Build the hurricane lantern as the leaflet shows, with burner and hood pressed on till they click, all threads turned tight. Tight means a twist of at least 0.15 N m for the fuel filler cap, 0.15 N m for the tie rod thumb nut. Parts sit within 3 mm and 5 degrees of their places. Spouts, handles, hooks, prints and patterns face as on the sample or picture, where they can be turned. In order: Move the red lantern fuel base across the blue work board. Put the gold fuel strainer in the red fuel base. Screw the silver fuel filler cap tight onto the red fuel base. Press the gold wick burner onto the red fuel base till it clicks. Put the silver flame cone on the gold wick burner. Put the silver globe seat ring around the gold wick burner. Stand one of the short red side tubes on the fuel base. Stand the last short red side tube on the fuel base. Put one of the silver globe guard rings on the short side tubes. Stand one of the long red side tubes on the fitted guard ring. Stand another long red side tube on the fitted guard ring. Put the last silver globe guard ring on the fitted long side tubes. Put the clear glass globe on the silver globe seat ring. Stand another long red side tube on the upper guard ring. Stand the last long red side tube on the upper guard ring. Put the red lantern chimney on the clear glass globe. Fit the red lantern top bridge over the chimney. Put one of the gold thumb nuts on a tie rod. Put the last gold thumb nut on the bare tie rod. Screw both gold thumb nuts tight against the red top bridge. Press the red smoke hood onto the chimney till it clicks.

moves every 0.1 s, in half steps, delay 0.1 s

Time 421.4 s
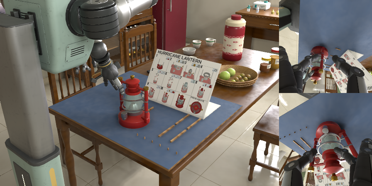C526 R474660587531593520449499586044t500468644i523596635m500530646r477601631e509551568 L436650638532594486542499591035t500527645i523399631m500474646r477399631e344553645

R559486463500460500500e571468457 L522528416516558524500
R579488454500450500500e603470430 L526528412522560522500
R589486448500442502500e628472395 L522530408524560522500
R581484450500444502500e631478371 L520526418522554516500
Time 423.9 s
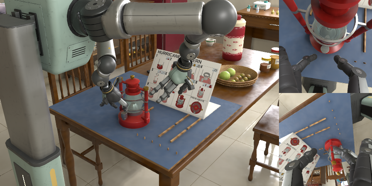C526 R538649551482592534412500453044t500468645i523596635m500530646r477601631e553549460 L476683585529586541582500443043t500531645i523399631m500470646r477399631e457574609

R494498504
R496498502
hold
hold
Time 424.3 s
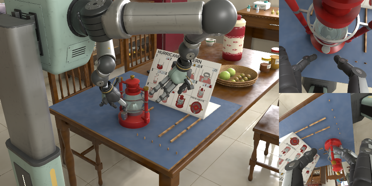C526 R537649551482592534412500453044t500468645i523596635m500530646r477601631e554549460 L475683585529586541582500443043t500531645i523399631m500470646r477399631e457574610

L498502502
L504516508
L510530516e482526520
L512538520e469540529
L512540520e465544529
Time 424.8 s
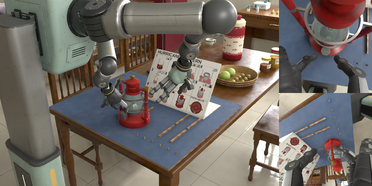C526 R537649551482592534412500453044t500468645i523596635m500530646r477601631e553549460 L477687587529586542582500443043t500531645i523399631m500470646r477399631e455576611

L510532516e474532521
L506524510e480522516
L502510504e490510508
L498502500
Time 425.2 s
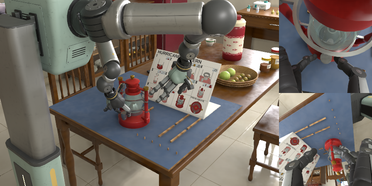C526 R537649551482592534412500453044t500468645i523596635m500530646r477601631e553549460 L479695591529586541582500443043t500531645i523399631m500470646r477399631e449584616

hold
hold
Lt500498500i500498498m500501500r500498498
Lt500495500m500505500e494504506
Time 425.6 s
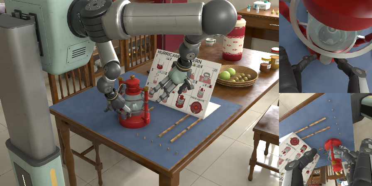C526 R537649551482592534412500453044t500468645i523596635m500530646r477601631e553549460 L479695591529586541582500442043t500531645i523399631m500470646r477399631e449584616

Lt500491500m500508500
Lt500496500e492508506
Lt500490497i500499499m500515496r500499499
Lt500499500i500498498m500501500r500497498
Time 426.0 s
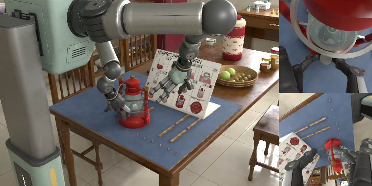C526 R537649551482592534412500453044t500468645i523596635m500530646r477601631e553549460 L479695591529586541582500443030t500525645i523400631m500478646r477400631e447586617

Lt500498499m500503499
Lt500483494i500499499m500525490r500500499
Lt500470486i500502502m500543475r500505504
Lt500465481i500505504m500549466r500506505
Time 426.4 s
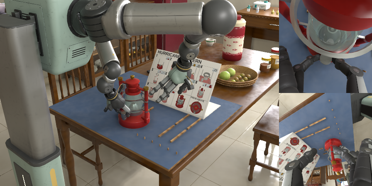C526 R537649551482592534412500453044t500468645i523596635m500530646r477601631e553549460 L479695591529586541582500443024t500522644i523402633m500481645r477400631e447586617

Lt500467483i500506505m500546469r500506505
Lt500468484i500506505m500545471r500506505
Lt500470485i500506504m500543473r500507505
Lt500471486m500542475r500507504
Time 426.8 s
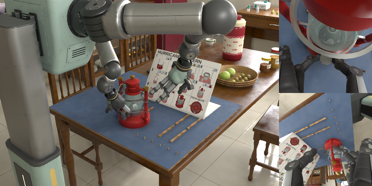C526 R537649551482592534412500453044t500468645i523596635m500530646r477601631e553549460 L479695591529586541582500443023t500522644i523408638m500481645r477406637e447586617

Lt500472487m500541476r500507504e490508508
L496500500m500540477r500507504
Lr500507504
L498500500t500473488m500539478r500506503
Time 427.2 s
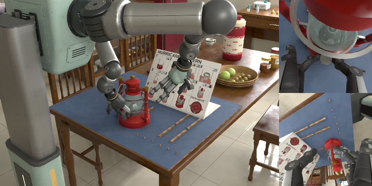C526 R537649551482592534412500453044t500468645i523596635m500530646r477601631e553549460 L479695591529586541582500443023t500522644i523415643m500481645r477415642e446588618

L498500500500502500500
L496500502500510500500r500503501
L496500502500520500500e484494524
L496500502500524500500e473496533
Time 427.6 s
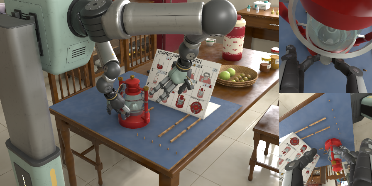C526 R537649551482592534412500453044t500468645i523596635m500530646r477601631e553549460 L479695591531586540579500439023t500522644i523415643m500481645r477421644e445587619

L496500502500526498500e471494533
L496500502500526498500e471490533
L494500500500526500500e473488531
L492500498500526500500m500537479r500501500e477484530
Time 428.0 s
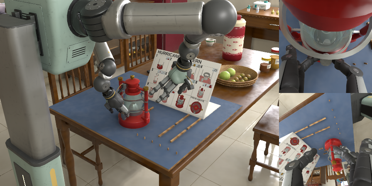C526 R537649551482592534412500453044t500468645i523596635m500530646r477601631e553549460 L480695592539586533565500424023t500522644i523415643m500482645r477422645e438586627

L492500498498526500500t500474489m500536480e479480528
L492500498498526502500e481478526
L492500498500524502500t500475489m500535481e486480522
L492500498500516500500e492486512
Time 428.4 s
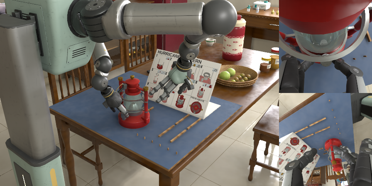C526 R537649551482592534412500453044t500468645i523596635m500530646r477601631e553549460 L480695592544586526551500414023t500523644i523415643m500482645r477423645e434582632

hold
hold
hold
Lt500487496i500498499m500519493
Lt500501500i500499500m500501500e492504506
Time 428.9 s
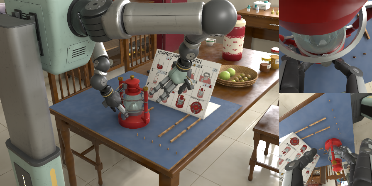C526 R537649551482592534412500453044t500468645i523596635m500530646r477601631e553549460 L480695592544586525549500413023t500523644i523415643m500482645r477423645e433582633

Lm500499500
hold
Lt500500499i500501500
L498498498500502500500i500499500m500499500r500498499
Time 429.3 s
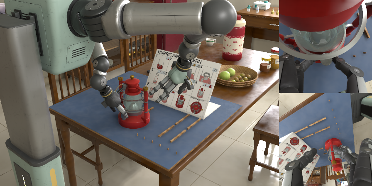C526 R537649551482592534412500453044t500468645i523596635m500530646r477601631e553549460 L479695592544586525548500413028t500525645i523415643m500480646r477423645e432583633

Lt500505500i500497498m500494500r500494497
Lt500508500i500489493m500490500r500488494
Lt500507501i500489492m500491501r500482490
Lt500503501i500490493m500495501
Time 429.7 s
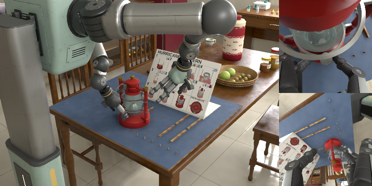C526 R537649551482592534412500453044t500468645i523596635m500530646r477601631e553549460 L479695591544586524548500412039t500530644i523409639m500473646r477414641e432582633

Lr500489492
Li500495496r500493494
hold
Li500496497r500497497
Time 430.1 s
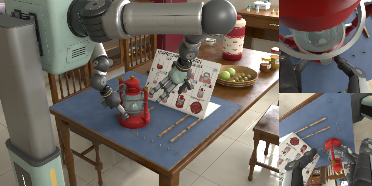C526 R537649551482592534412500453044t500468645i523596635m500530646r477601631e553549460 L479695591544586524548500412044t500532645i523403634m500470647r477399631e432582633

Li500496497
Li500496496r500499499
L492490498i500497497e486506508
L484472492i500496497e466512519
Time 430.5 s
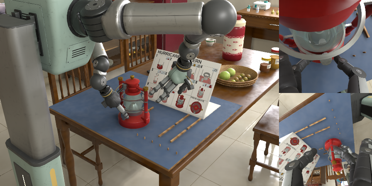C526 R537649551482592534412500453044t500468645i523596635m500530646r477601631e553549460 L479695591544586524548500412044t500531645i523401632m500470647r477398629e432582633

L476458488e454518523
L474454487i500497497e458516519
L476446490i500499499e470510513
L480434490e484506508
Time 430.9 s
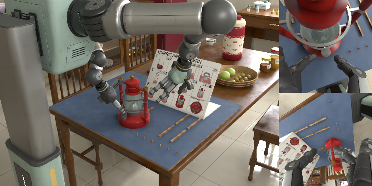C526 R537649551482592534412500453044t500468645i523596635m500530646r477601631e553549460 L474686589544586524548500412044t500531645i523397629m500470647r477398629e424586638

L488426492e504496500
L496416496e544454495
L498420500e566420487
L498438502e560418485
